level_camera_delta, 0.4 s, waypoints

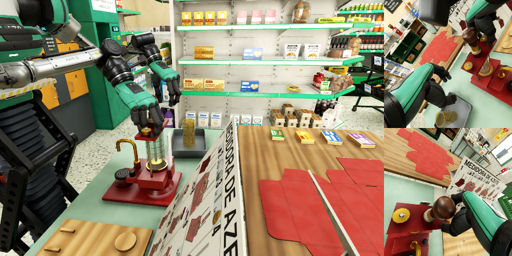R -125 247 534, 1 100 0, 81 0 -59, 40, tips 15 19 124, 24 74 125, 7 75 125, -10 40 65, -22 39 58. L -94 223 723, 1 100 0, -79 1 61, 44, tips 15 -17 124, 24 -76 126, 6 -76 125, -10 -40 66, -21 -39 60. Camera 1255, -1 41 91, 100 1 0

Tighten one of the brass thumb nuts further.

R499500499500449500499t500500500i500500500m500500500r500500501l500500502 L500500500500500500499t499500500i500500500m500500500r500500499l500500499
